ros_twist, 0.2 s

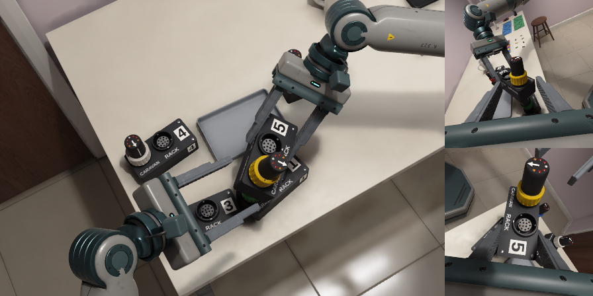R 479 -417 193, 29 62 -73, 92 3 40, 70. L 495 -287 281, -42 -75 -51, -74 61 -29, 76. Camera 361 -11 1095, 20 -37 -91, -93 -36 -6

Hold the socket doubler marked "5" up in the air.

right_twist: {linear: {x: 0.000, y: 0.000, z: 0.000}, angular: {x: 0.00, y: 0.00, z: 0.00}}
right_gripper: {position: 0.060}
left_twist: {linear: {x: -0.052, y: -0.105, z: -0.068}, angular: {x: 0.00, y: 0.00, z: 0.00}}
left_gripper: {position: 0.076}
